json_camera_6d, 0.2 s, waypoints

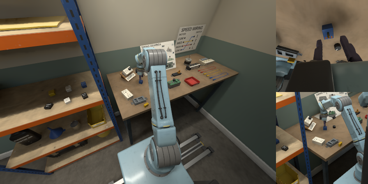R 23 -126 864, -1 71 71, 41 -64 65, 44. Camera 595, 0 -70 -71
{"arm": {"position": [0.023, -0.126, 0.864], "rotation": [-0.913, -0.293, 0.284, 0.408, -0.643, 0.648], "gripper": 0.044}}

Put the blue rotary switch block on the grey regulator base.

{"arm": {"position": [0.023, -0.125, 0.865], "rotation": [-0.913, -0.293, 0.284, 0.408, -0.643, 0.647], "gripper": 0.044}}
